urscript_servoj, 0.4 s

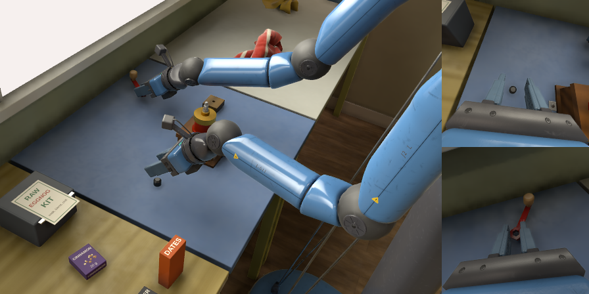R joints 8 20 54 -26 -25 -148, 692 -340 36, 74 -28 -62, -36 -93 0, 23. L joints -30 1 89 -15 -46 -159, 544 -7 68, 68 -19 -71, -26 -96 0, 42. Torso joints 803. Base. Camera 328 749 813, 7 -76 -65, -97 -19 11
servoj([0.1348, 0.3444, 0.9428, -0.4512, -0.4300, -2.5786]) # right
rq_move(194) # right
servoj([-0.5277, 0.0151, 1.5483, -0.2567, -0.8101, -2.7770]) # left
rq_move(140) # left
set_torso([0.803])
set_base([0.000, 0.000, 0.0000])

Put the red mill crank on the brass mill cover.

servoj([0.0740, 0.1138, 1.4483, -0.3247, -0.6929, -2.7199]) # right
rq_move(255) # right
